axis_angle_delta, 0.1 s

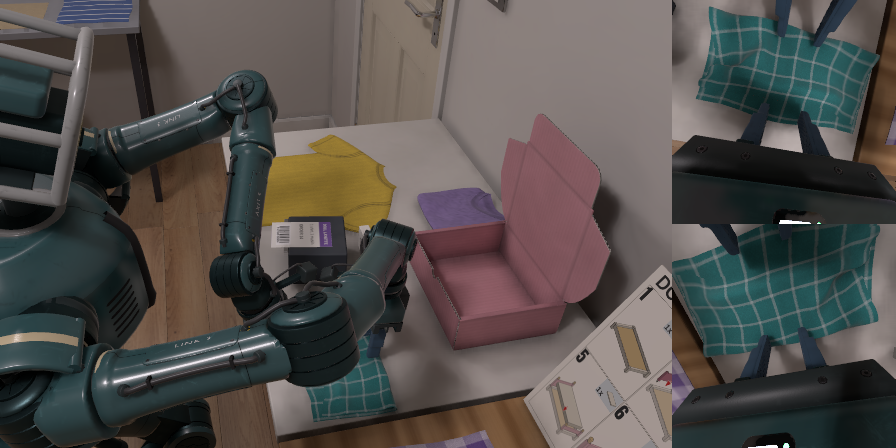R 497 -31 28, -10 -1 -99, 0 100 -1, 39. L 381 -31 29, 46 0 -89, 0 -100 0, 41. Base. Camera 249 -710 830, 20 76 -61, 97 -23 3

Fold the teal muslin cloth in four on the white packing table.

right position: 0.0 0.0 -0.7
left position: -0.1 -0.2 -0.5; rotation: -0.16 -0.41 -0.90 0.1
